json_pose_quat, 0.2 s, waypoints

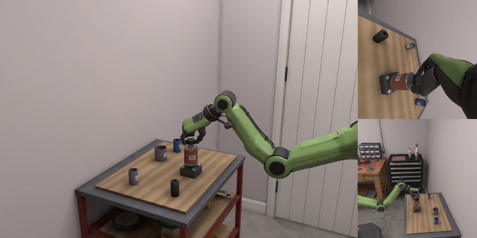R 696 -230 150, 22 -44 -87, 89 45 0, 18, tips 15 25 124, 16 72 125, 7 44 66, -10 41 58. Base. Camera 362 970 647, 29 -91 -31, -95 -30 -1
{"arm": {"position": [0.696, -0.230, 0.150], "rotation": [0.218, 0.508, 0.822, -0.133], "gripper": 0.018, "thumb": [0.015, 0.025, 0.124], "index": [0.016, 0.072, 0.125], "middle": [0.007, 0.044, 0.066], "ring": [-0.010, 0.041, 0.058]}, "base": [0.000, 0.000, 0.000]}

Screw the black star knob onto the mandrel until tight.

{"arm": {"position": [0.696, -0.231, 0.151], "rotation": [0.147, 0.581, 0.793, -0.108], "gripper": 0.003, "thumb": [0.018, 0.066, 0.106], "index": [0.021, 0.030, 0.106], "middle": [0.007, 0.044, 0.064], "ring": [-0.010, 0.041, 0.057]}}
